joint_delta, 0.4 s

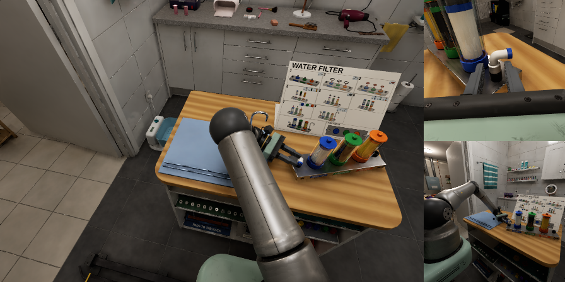R joints -36 71 -29 83 -35 87 -36, 523 -48 58, -33 -93 -13, -94 34 -5, 32. Torso joints 506. Base. Camera 8 167 713, 63 14 -77, 22 -98 0

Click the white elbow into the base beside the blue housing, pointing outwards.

R469390478580565351677500 B500500500
